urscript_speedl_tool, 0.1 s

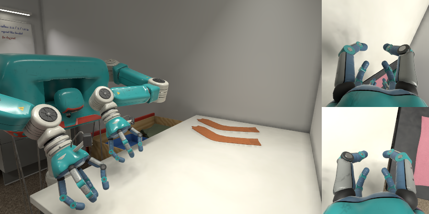R -154 304 417, 62 75 -25, -75 47 -46, 50, tips 0 -32 123, 31 0 123, 0 31 123, -31 0 124. L -92 289 608, 52 78 -34, 84 -41 35, 51, tips 0 32 123, 32 0 123, 0 -32 123, -32 0 123. Base. Camera 1177, 0 21 98, 100 -2 0

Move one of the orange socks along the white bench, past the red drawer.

speedl(in_tool([0.005, -0.008, -0.011, 0.03, -0.03, -0.04]), a=5) # right
rq_move(155) # right
set_thumb([0.000, 0.000, 0.000]) # right
set_index([0.000, 0.000, 0.000]) # right
set_middle([0.000, 0.000, 0.000]) # right
set_ring([0.000, 0.000, 0.000]) # right
speedl(in_tool([0.061, 0.131, -0.016, 0.09, 0.11, -0.25]), a=5) # left
rq_move(151) # left
set_thumb([0.000, 0.000, 0.000]) # left
set_index([0.000, 0.000, 0.000]) # left
set_middle([0.000, 0.000, 0.000]) # left
set_ring([0.000, 0.000, 0.000]) # left
set_base([0.000, 0.000, 0.00])
